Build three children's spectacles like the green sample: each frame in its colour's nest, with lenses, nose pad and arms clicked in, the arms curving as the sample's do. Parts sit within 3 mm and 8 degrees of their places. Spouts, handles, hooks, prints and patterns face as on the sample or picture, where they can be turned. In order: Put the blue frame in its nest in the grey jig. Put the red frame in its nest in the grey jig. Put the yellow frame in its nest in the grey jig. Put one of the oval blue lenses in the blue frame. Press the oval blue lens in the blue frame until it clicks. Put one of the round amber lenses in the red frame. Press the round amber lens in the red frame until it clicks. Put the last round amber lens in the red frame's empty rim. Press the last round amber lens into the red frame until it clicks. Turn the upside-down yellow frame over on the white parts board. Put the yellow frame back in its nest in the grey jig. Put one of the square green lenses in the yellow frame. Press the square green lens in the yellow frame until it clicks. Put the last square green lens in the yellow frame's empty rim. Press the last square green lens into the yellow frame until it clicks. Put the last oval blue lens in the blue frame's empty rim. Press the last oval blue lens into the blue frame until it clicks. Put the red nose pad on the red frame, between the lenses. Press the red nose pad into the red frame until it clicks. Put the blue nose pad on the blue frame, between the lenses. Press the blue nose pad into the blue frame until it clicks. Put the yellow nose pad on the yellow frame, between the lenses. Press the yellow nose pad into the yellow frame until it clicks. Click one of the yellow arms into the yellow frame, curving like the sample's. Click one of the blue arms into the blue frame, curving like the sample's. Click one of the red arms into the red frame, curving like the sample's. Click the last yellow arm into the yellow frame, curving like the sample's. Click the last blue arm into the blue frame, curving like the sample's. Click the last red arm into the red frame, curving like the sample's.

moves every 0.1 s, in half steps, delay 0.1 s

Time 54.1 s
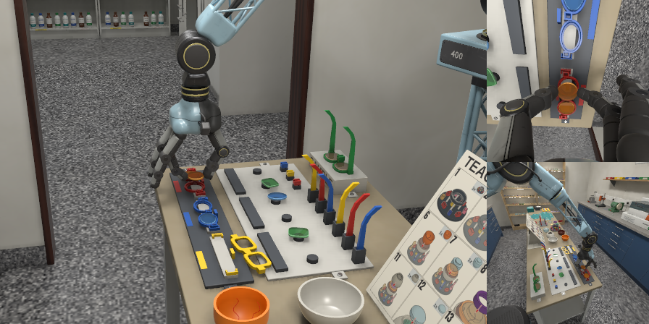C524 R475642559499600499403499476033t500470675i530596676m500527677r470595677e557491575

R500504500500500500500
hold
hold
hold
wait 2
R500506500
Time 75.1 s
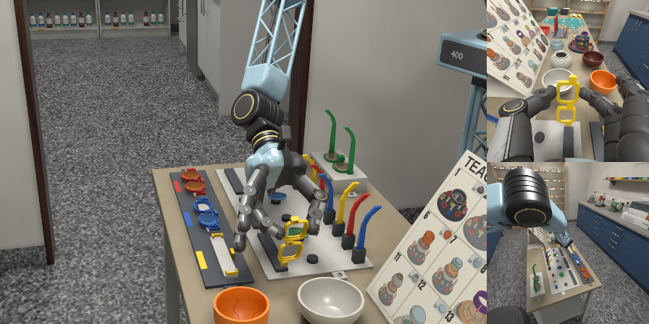C524 R524628473521542412403500477037t500468676i530595676m500529678r470595676e543516606

R494512516500500502500
R492502532502500502500
R490494540506500502500
R492492538512500502500
R494494534518500504500
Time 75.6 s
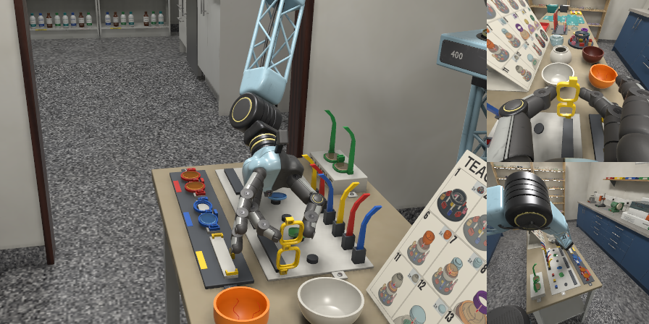C524 R522630479520544413403499477037t500468676i530595676m500529678r470595676e544512609

R494498528522500506500
R494498526524500506500
R494500524524500506500
R496502522526500506500
R494504522526500506500
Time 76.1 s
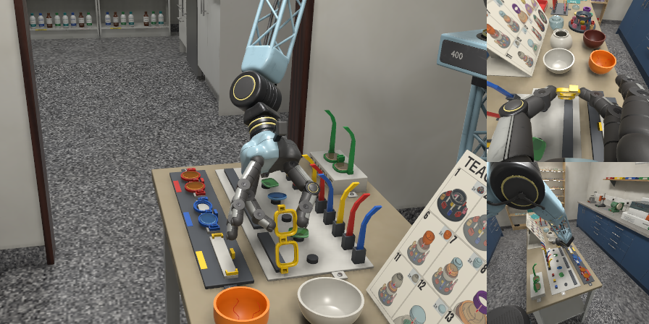C524 R520630487518561423403499477037t500468676i530595676m500529678r470595676e550497600

R496506520526500506500
R496506520526500506500
R496506518526500506500
R496508516526500506500
R496512516526500506500
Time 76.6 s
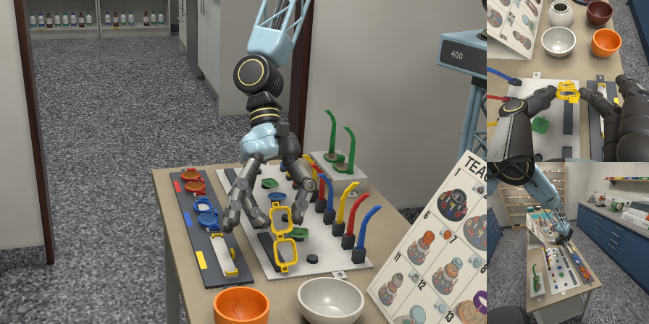C524 R519632492514576437403499477037t500468676i530595676m500529678r470595676e556487588

R496514516526498506500
R496512516528498506500
R498514514528500506500
R498516510526500506500
R496518510526500506500
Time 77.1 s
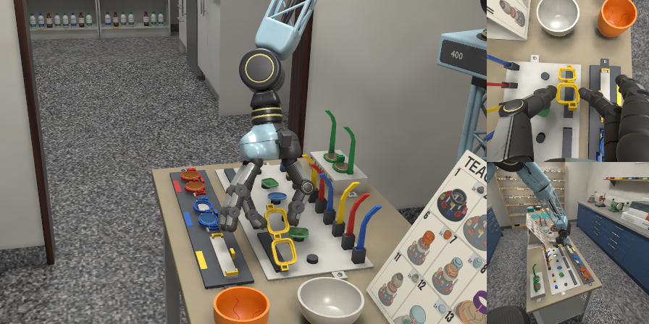C524 R518635496510589455403500477037t500468676i530595676m500529678r470595676e565481570

R496518510526500508500
R500518506526500508500
R500520504526500508500
R498522504526500510500
R498524504526502510500
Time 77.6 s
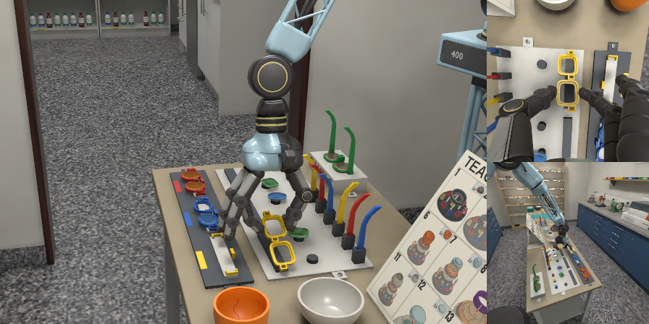C524 R517640499505597476403499477037t500468676i530595676m500529678r470595676e575481550

R500526502524502510500
R502530500524500510500
R500526500520500508500
R502518500514500506500
R500510502
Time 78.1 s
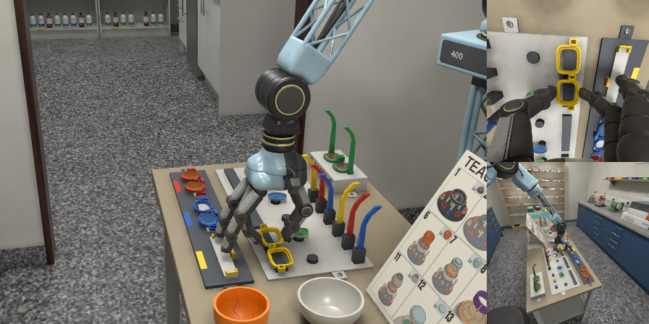C524 R516647500497600495403496477037t500468676i530595676m500529678r470595676e585487531

Rt500510497m500484495
Rt500503499m500495499
Rt500499500m500501500
hold
Rt500499500
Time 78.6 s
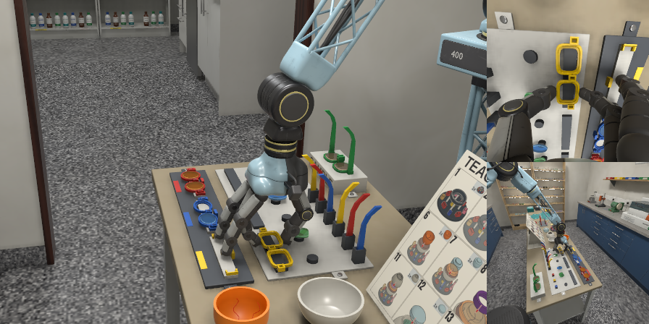C524 R516648500495600498403495477040t500467676i530595676m500531678r470595676e587489528

Rt500499500m500500499
Rt500497500m500502500
Rt500494500i500510495m500506500r500510495
R500500500i500519490r500517491
Rt500497500i500520488m500504500r500517490
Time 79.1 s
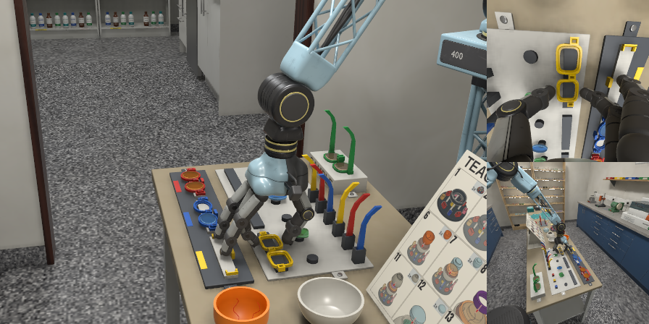C524 R516648500495600498403495477047t500463676i530599674m500534678r470599674e587489528

Ri500516489r500516489
R500492500i500510492r500514489
R500484500i500510492r500511492
R500476500r500507495
R502474500r500503497
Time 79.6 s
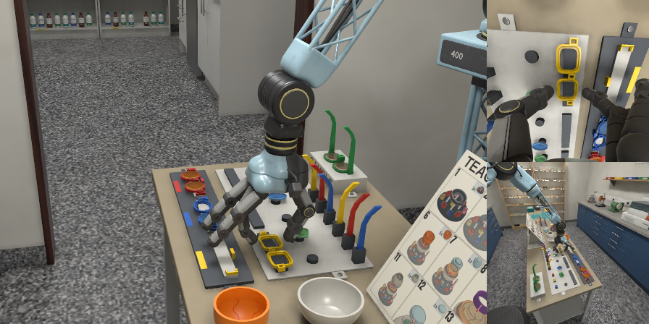C524 R516645500495600498403495477052t500462676i530623658m500537678r470624658e588487529

R500482502r500501499
R500494502
hold
Rr500504496
hold
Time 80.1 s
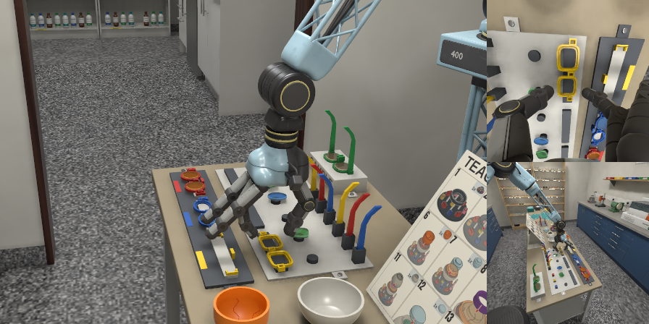C524 R516643500495600498403495477052t500462676i530624657m500537678r470622659e589485529

hold
Rr500504496
Rr500503497
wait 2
R500488500500498500500
R500476500500492500500t500501500m500499500e512486500
R502468496500474500500t500502500m500497500r500503497e508480510
R502472492502452500500t500506499i500498502m500491498r500501499
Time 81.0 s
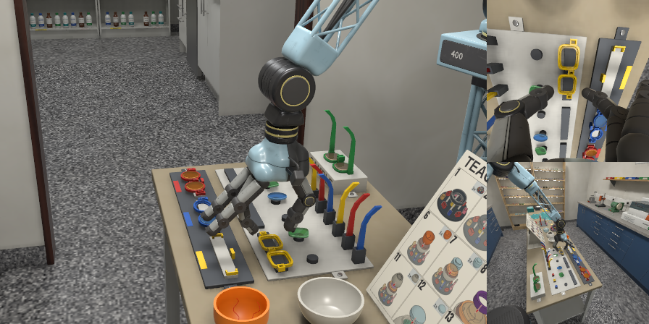C524 R517639500495600498405495469051t500462676i530624657m500536678r470621660e590483530

R502482490502432498500t500501500i500500499m500499500r500504496
R502492488500420498500r500503497
R502496486500414498500r500505496
R502496486500412498500i500505496m500502501
R502498486502414498500i500505496
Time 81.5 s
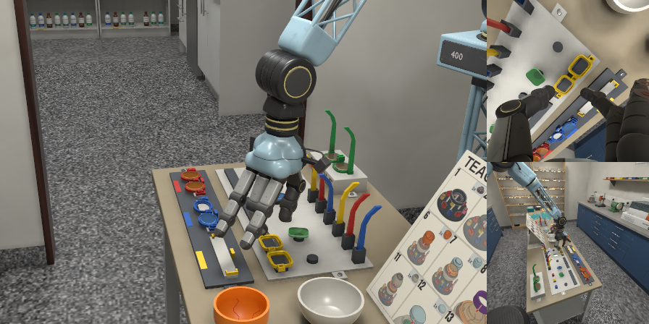C524 R517637497498600497442496419047t500464676i530620661m500534678r470620661e585481537

R502498486500414500500r500504496
R504500486500414500500
R502498488500414500500r500503497
R502500486502414500500r500504496
R502498486502414500500e480508520
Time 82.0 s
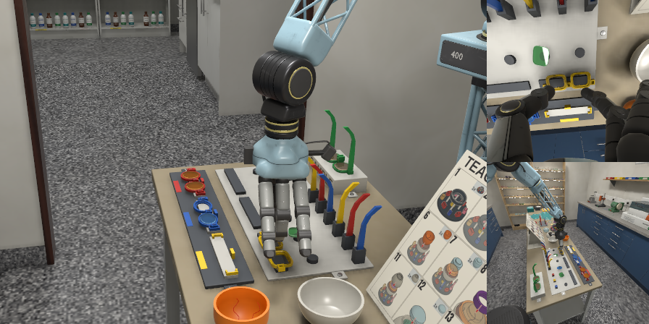C524 R518636493500600497517497401048t500463676i530625657m500535678r470622660e578482545

R504500486500414500500e480508518
R504500486500412500500r500503497
R504500486500412500500
R504498486500414500500
R504500488500416502500
